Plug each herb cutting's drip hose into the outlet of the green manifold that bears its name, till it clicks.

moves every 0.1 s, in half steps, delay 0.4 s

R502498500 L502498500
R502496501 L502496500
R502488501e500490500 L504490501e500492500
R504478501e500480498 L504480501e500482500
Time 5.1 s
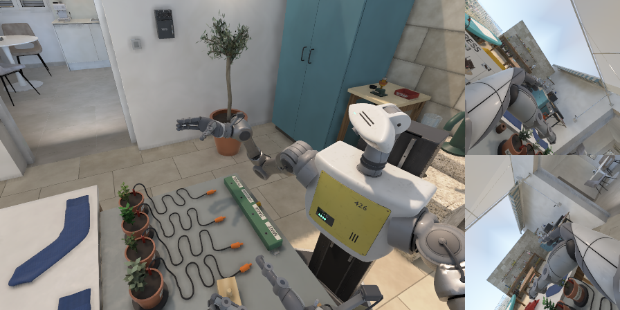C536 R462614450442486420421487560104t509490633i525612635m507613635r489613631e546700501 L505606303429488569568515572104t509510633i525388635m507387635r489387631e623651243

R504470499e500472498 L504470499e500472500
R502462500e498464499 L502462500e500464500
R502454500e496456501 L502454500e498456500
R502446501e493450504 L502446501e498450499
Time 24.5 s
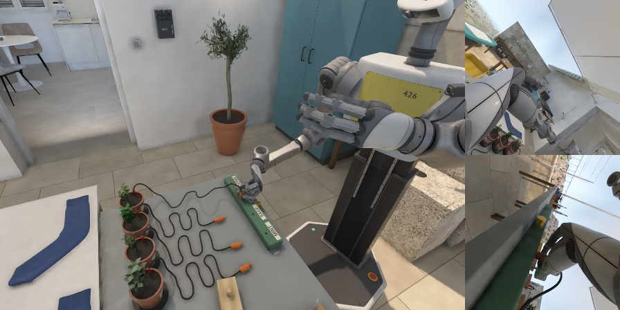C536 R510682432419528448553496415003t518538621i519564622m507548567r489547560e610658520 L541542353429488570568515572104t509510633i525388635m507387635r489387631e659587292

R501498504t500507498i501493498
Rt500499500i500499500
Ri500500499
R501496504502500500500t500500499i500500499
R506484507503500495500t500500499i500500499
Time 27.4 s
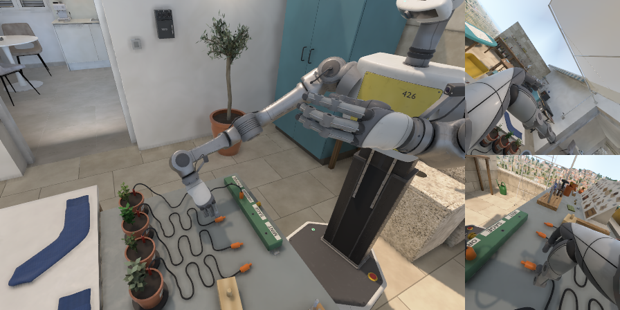C536 R484680407530594514545498411018t516526622i517575623m507547580r489543571e519624474 L541542353429488570568515572104t509510633i525388635m507387635r489387631e659587292

hold
hold
R512520507500498500500t500502500i500499500
R523538510500496502500t501505500i501496500
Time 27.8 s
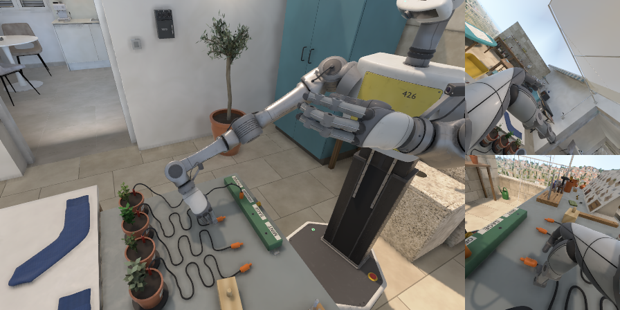C536 R483685406536592517545499411018t516526622i517575623m507547580r489543571e517620465 L541542353429488570568515572104t509510633i525388635m507387635r489387631e659587292

R528540511500496502500
R523530510t500505500i500496500
R515522509t501504500i500496500
R507512504t501504500i500496500
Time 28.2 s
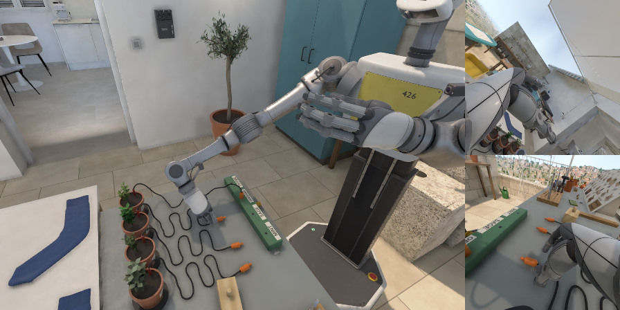C536 R484687406535592518545500411018t516527622i517575623m507547580r489543571e518621466 L541542353429488570568515572104t509510633i525388635m507387635r489387631e659587292

Rt501504500i501496500
R502502501t500504501i500496501
Rt500499500i500499500
Rt501511496i502489495m500500499r500500499
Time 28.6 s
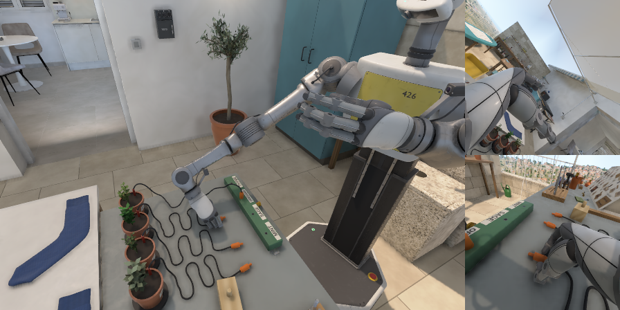C536 R488694408534592518547500412011t517532622i518570623m507547580r489543571e520625468 L541542353429488570568515572104t509510633i525388635m507387635r489387631e659587292

R503502503t502523490i504478488m500500496r500500497
R503498503t504532484i506472481
R503482503497500503500t503530485m500500497r500500497
R504462501493498506500t503528487i505473483m500500497r500500497
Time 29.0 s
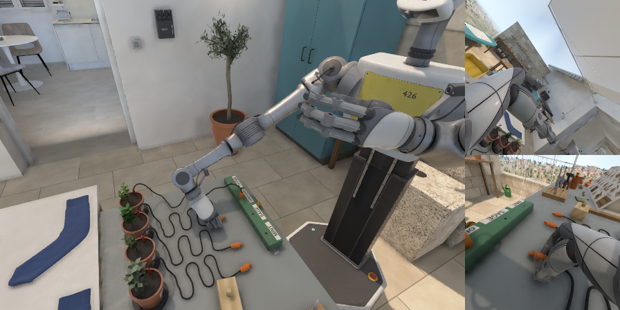C536 R488695408534592518547500412005t517535622i518567624m507547580r489543571e520625467 L541542353429488570568515572104t509510633i525388635m507387635r489387631e659587292

R512442497487496514500t502523491i504477487m500500497r500500497e512520546
R519432493481494523500t501518494i503482491m500500497r500500497
R528430489475492531500t501516495i503483492m500500497r500501497
R535432483470492535500t502520493i504480490m500500497r500501497
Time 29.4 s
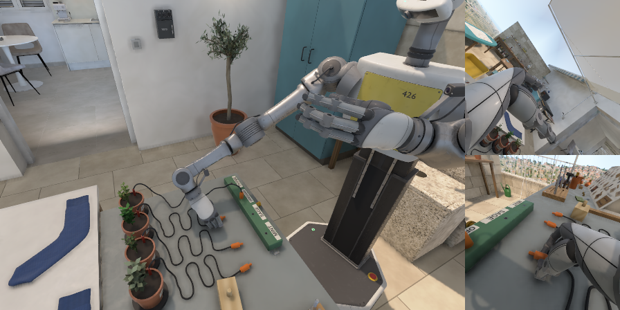C536 R488694408534593518547500412002t518538620i519565622m507547576r489543568e521626469 L541542353429488570568515572104t509510633i525388635m507387635r489387631e659587292

R543444476466492536500t502523490i505477487m500500497r500501497
R550456471466490538500t503527487i506475484m500501497r500501498
R559466464466490538500t503529486i506472482r500501499e548540535
R565472463466490538500t503530485i506471480m500501498r500502499e555544527
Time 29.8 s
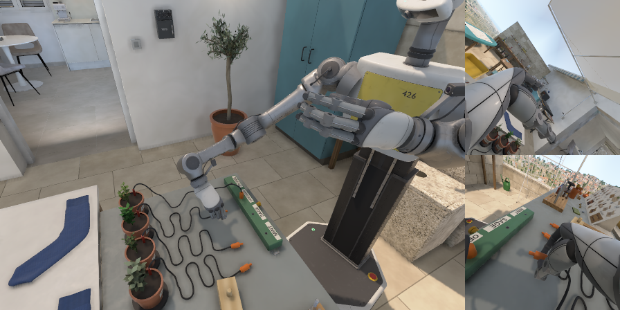C536 R491681406517598507551497414002t518538621i518565623m507547572r489544564e524631483 L541542353429488570568515572104t509510633i525388635m507387635r489387631e659587292

R569478462466490538500t503530485m500501499
R571482461466490538500t503530485
R572488465466490536500t503529486i506471480
R568494474466490538500t503529486
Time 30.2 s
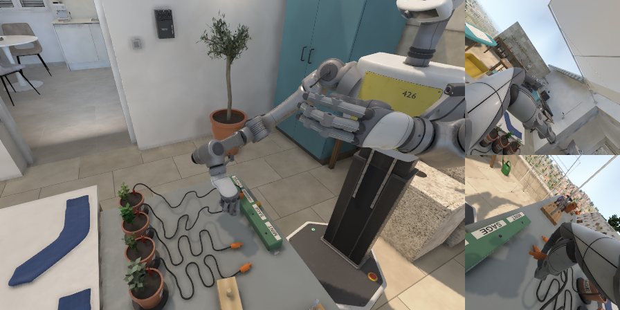C536 R498672400493599486558492419002t518538621i519565623m507548569r489545561e533638495 L541542353429488570568515572104t509510633i525388635m507387635r489387631e659587292

R566502483468492537500t503529486
R562510490468492537500t503527488i506473483
R560518499466490538500t503526489i506474484
R555524504466490538500t502521492i505478488r500500499
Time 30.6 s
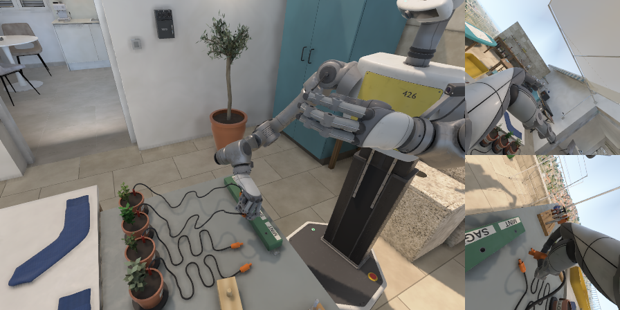C536 R513667390466584459567490426002t518539621i519565623m507549567r489547560e546647501 L541542353429488570568515572104t509510633i525388635m507387635r489387631e659587292

R543528505472492534500t502524490i505476486
R530530505476494529500t503527487i506473483
R517532504483496521500t503527488
R507530502489496515500t502522491i505478487m500500499
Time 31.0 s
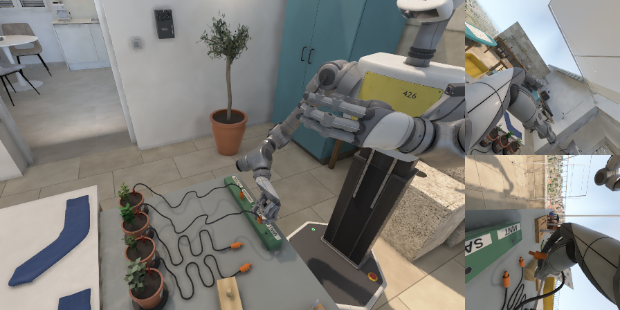C536 R526668386449560438574493433003t518538621i519565623m507549567r489547560e564655509 L541542353429488570568515572104t509510633i525388635m507387635r489387631e659587292

R502518501494498508500t501516494i503483491m500501498r500501499
R500506502t501513496i503486493m500500499r500501500
Rt501513496
Rt501514495m500500501r500500501
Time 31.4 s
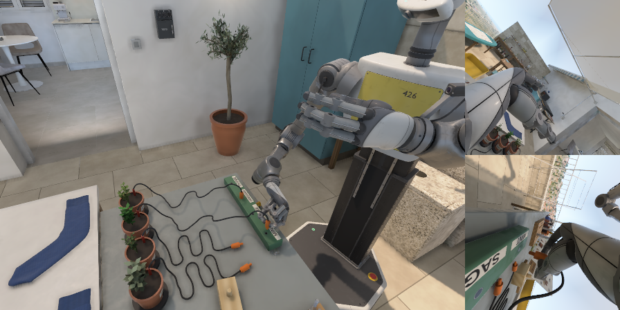C536 R532674387442537427578497437003t518538621i519565623m507549567r489547559e579658514 L541542353429488570568515572104t509510633i525388635m507387635r489387631e659587292

Rt501514495m500500501
Rt501514495r500499501
Rt501514495
Rt501514495
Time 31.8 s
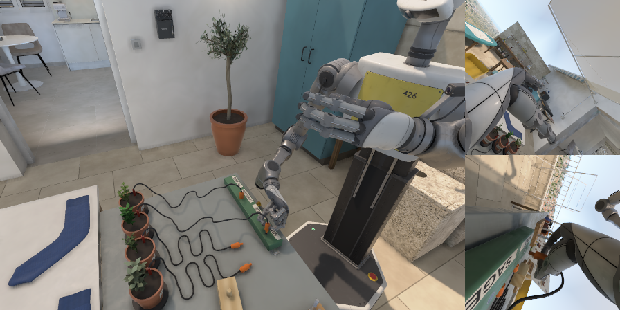C536 R532676387442533426578498438004t518537622i519565623m507549566r489548559e582659513 L541542353429488570568515572104t509510633i525388635m507387635r489387631e659587292

Rt501514495
Rt501514495
Rt501514495
Rt501514495
R500500502t501514495
R500504500503500497500t501514495
R500510500503500495500t501514495
R500514502t501514495
R502514501t501514495
R502512501t501514495
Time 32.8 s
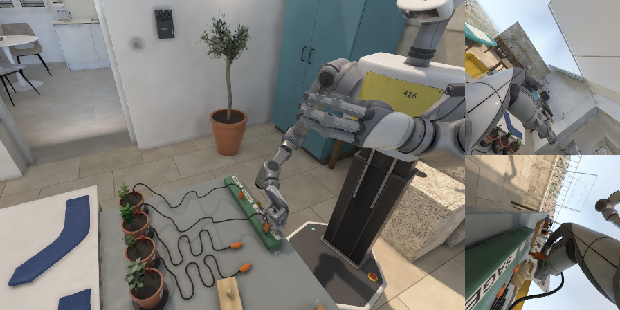C536 R532676387442533426578498438004t518537622i520565623m507549567r489547560e582659513 L541542353429488570568515572104t509510633i525388635m507387635r489387631e659587292

R500508502t501514495
R500506502t501517493i502483491m500500501
R500504502502500500500t502521491i503480489
Rt503524490i505478487
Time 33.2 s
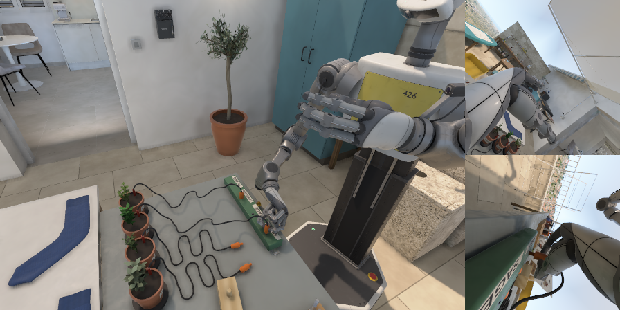C536 R532679387443535426578497438004t518537622i520565623m507549567r489547560e582659512 L541542353429488570568515572104t509510633i525388635m507387635r489387631e659587292

Rt503527488i506475485
Rt503529486i506472482
Rt504531485i507471481
R500508500t504530485
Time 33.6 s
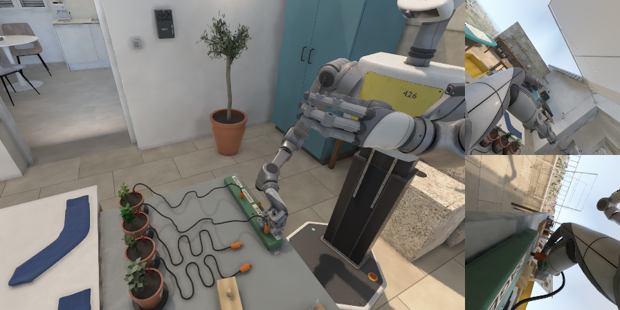C536 R532680387443535426578497438003t518538621i519565623m507549568r489547560e582659512 L541542353429488570568515572104t509510633i525388635m507387635r489387631e659587292

R500514500t504530485
R500516502500508500500t503530486
R502512501500518500500t503530486
R504514501500524500500t503530486
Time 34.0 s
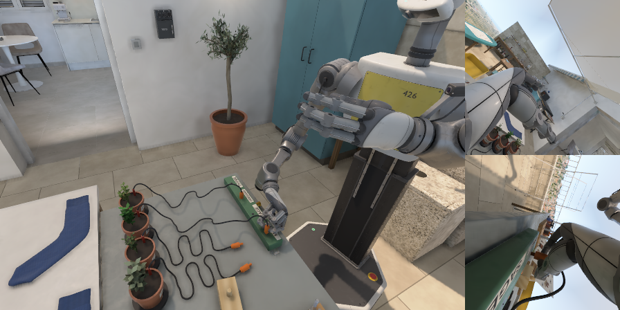C536 R532680387443536426578497438003t518538621i519565623m507549568r489547560e582659512 L541542353429488570568515572104t509510633i525388635m507387635r489387631e659587292

R504514501500524502500t503530486
R502516501500524502500t503530485
R502516500502524500500t503530485
R502518500501524498500t503530485
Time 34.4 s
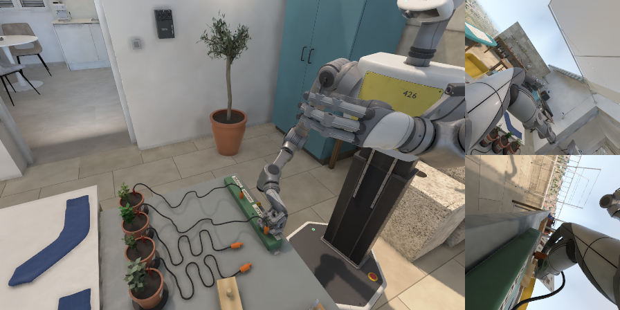C536 R532681387438536430574496433003t518538621i519565623m507549568r489547560e585660512 L541542353429488570568515572104t509510633i525388635m507387635r489387631e659587292

R502520501502524500500t503530486
R502512501500516500500t503530486e531504486
R503512503t503530485e504500501
Rt503531485
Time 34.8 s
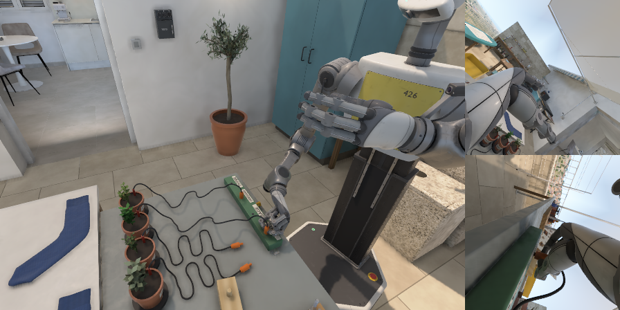C536 R532682387428535440563497423003t518538620i519565623m507549568r489547560e593662509 L542542353429488570568515572104t509510633i525388635m507387635r489387631e659587292

Rt503530485
Rt503530485
R503508503t503530485
R501498504t503530485e495500503
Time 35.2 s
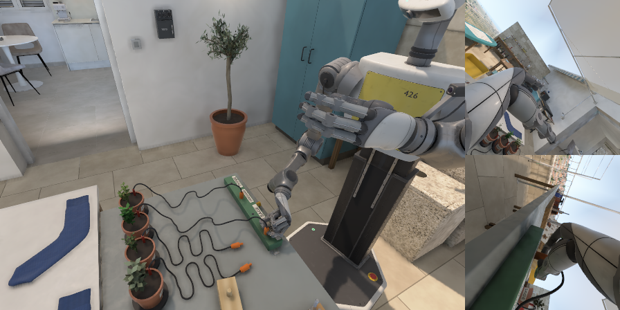C536 R532683387421535450552496415003t518538621i519565622m507549568r489547560e601663506 L542542353429488570568515572104t509510633i525388635m507387635r489387631e659587292

R501494504t503530485e493500504
R501494504t503530485e495498503
Rt503530485
Rt503530485
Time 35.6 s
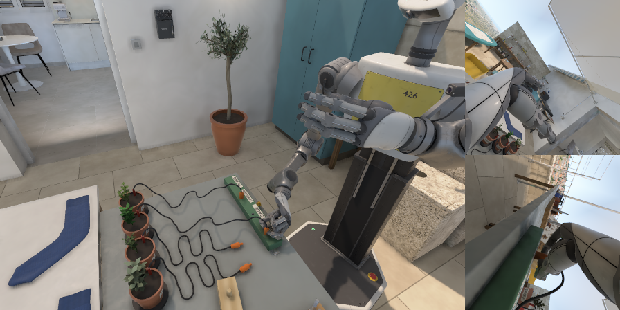C536 R532682387421536450552497415003t518538621i519565623m507549568r489547560e601663506 L542542353429488570568515572104t509510633i525388635m507387635r489387631e659587292

Rt503530485
Rt502518493i504483491
Rt500502500i500498500
R503498503t500499500i499500500
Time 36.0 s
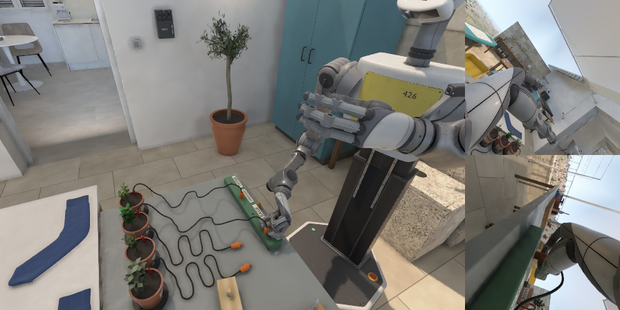C536 R532682387421536450552497415003t518538621i519565623m507549568r489547560e601663506 L541542353429488570568515572104t509510633i525388635m507387635r489387631e659587292

Ri497500499
R503492503502500500500t500499499
R508480506503500495500i499500499e509502494
R512464505505500486500t499496499i498503499e512504484
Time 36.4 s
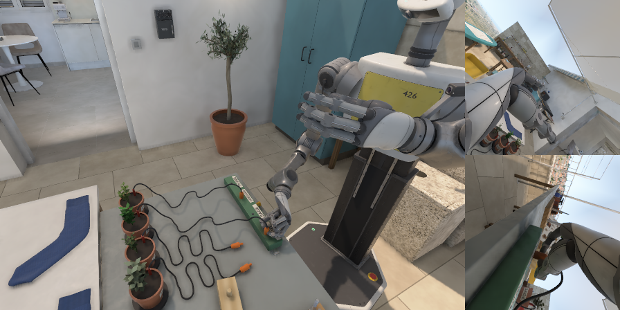C536 R532682387421536450552496415004t518538622i521567624m507549568r489547560e601663506 L541542353429488570568515572104t509510633i525388635m507387635r489387631e659587292

R507450504510502477500t499491501i498508500m500499505r500498505e513508462
R496438501516504467500i499507501m500498508e489512443
R487432499520506458500i499503501m500498508r500499506e441512439
R480436495523506453500m500500506r500499506e394504443
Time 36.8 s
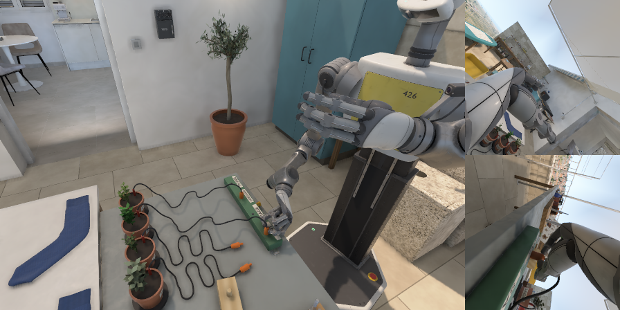C536 R532680388421537451552497415006t517536621i519568623m507549568r489547560e602663506 L541542353429488570568515572104t509510633i525388635m507387635r489387631e659587292

R471448493523506453500t500499500m500500504r500499505e360492447
R462462489523506453500m500500503e343478454
R455476487522506451500r500500502e348466455
R448488484522506451500r500500501e374462444
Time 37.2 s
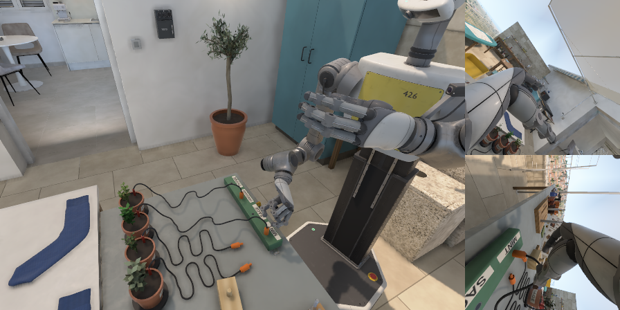C536 R532668388434563459548494413017t516527622i517575624m507547576r489545567e599665497 L542542353429488570568515572104t509510633i525388635m507387635r489387631e659587292

R446496483523506453500
R448502482523504453500
R450514482523504453500
R450530484521506453500
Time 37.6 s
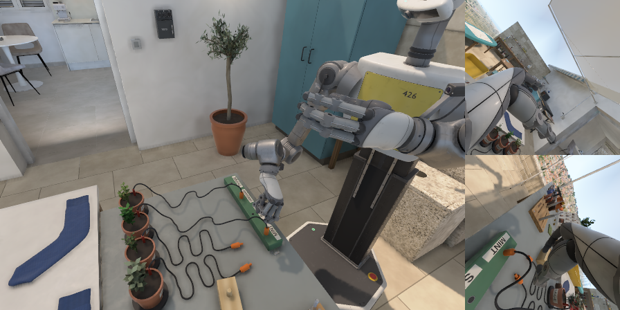C536 R525662386459587475542494409018t516527622i517575624m507547580r489544571e569661487 L541542353429488570568515572104t509510633i525388635m507387635r489387631e659587292

R455552487521506453500
R465566491520506458500
R475574492518506464500
R484568494514504474500
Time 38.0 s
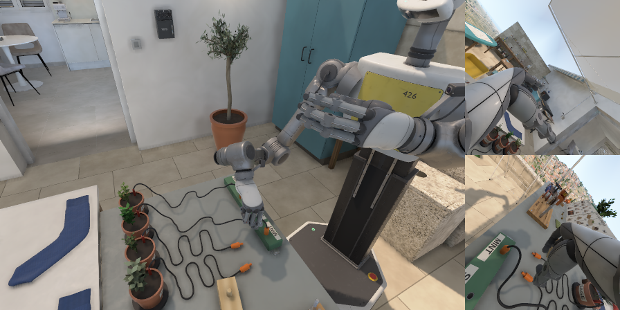C536 R515665382492599492537496407018t516527622i517575624m507547580r489544571e551653473 L541542353429488570568515572104t509510633i525388635m507387635r489387631e659587292

R489554499510504481500
R494534500505502488500
R498514500
hold
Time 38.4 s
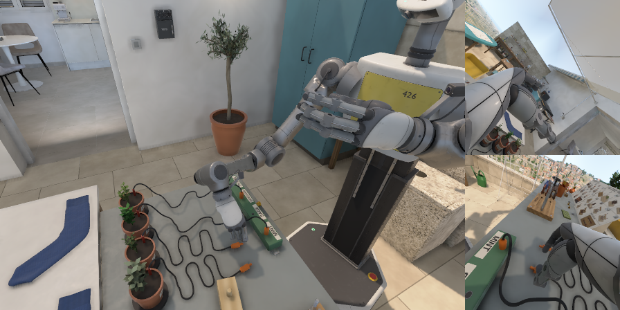C536 R509679380523597506532499405018t516527622i517575624m507547580r489544571e543646462 L541542353429488570568515572104t509510633i525388635m507387635r489387631e659587292

hold
hold
hold
R501500504
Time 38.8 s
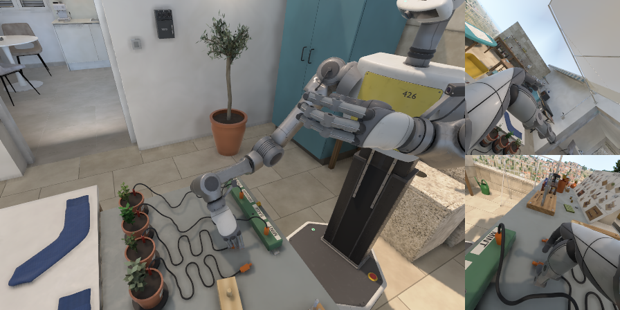C536 R508685380530595510532500405018t516527622i517575624m507547580r489544571e540643459 L541542353429488570568515572104t509510633i525388635m507387635r489387631e659587292

hold
hold
R500498502
hold
R500500500
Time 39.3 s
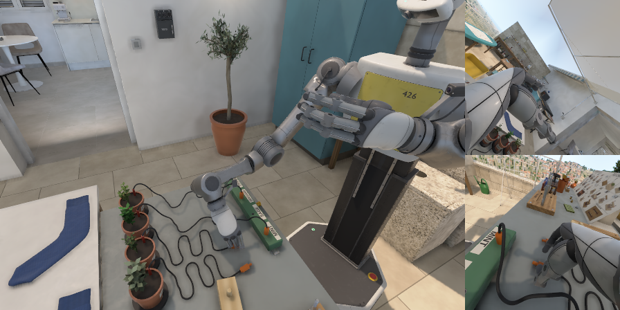C536 R508685380530595509531500405018t516527622i517575624m507547580r489544571e541643459 L541542353429488570568515572104t509510633i525388635m507387635r489387631e659587292

R494512500500502500500
R489526497
R486534495500502502500
R488532495
R493524498
R498516500e500496485
